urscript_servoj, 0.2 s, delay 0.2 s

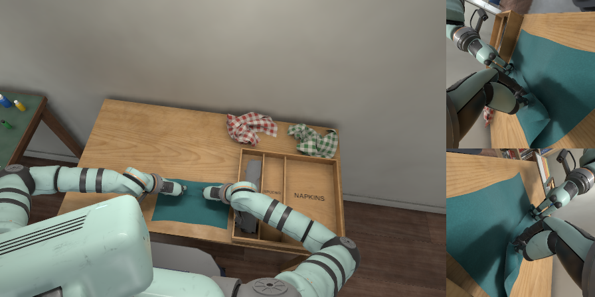R joints 33 49 -62 112 59 -45 -21, 380 -91 23, 37 1 -93, -1 100 1, 0, tips 11 42 101, 18 43 104, 4 44 104. L joints 47 44 -78 111 46 -43 3, 374 35 29, 37 -1 -93, 0 100 -1, 0, tips 11 -37 102, 17 -46 105, 3 -46 105. Torso joints 311. Base. Camera 52 -138 985, 47 3 -88, 14 -99 3
servoj([0.5767, 0.8505, -1.0823, 1.9515, 1.0302, -0.7815, -0.3605]) # right
rq_move(255) # right
set_thumb([0.011, 0.042, 0.101]) # right
set_index([0.018, 0.043, 0.104]) # right
set_middle([0.004, 0.044, 0.104]) # right
servoj([0.8242, 0.7693, -1.3581, 1.9451, 0.7961, -0.7512, 0.0477]) # left
rq_move(255) # left
set_thumb([0.011, -0.037, 0.102]) # left
set_index([0.017, -0.046, 0.105]) # left
set_middle([0.003, -0.046, 0.105]) # left
set_torso([0.311])
set_base([0.000, 0.000, 0.0000])

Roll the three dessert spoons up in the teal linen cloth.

servoj([0.5731, 0.8634, -1.0818, 1.9593, 1.0335, -0.7761, -0.3654]) # right
rq_move(239) # right
set_thumb([0.013, 0.027, 0.105]) # right
set_index([0.018, 0.051, 0.105]) # right
set_middle([0.003, 0.050, 0.105]) # right
servoj([0.8197, 0.7784, -1.3579, 1.9519, 0.7934, -0.7491, 0.0471]) # left
rq_move(229) # left
set_thumb([0.013, -0.026, 0.105]) # left
set_index([0.018, -0.053, 0.105]) # left
set_middle([0.003, -0.053, 0.105]) # left
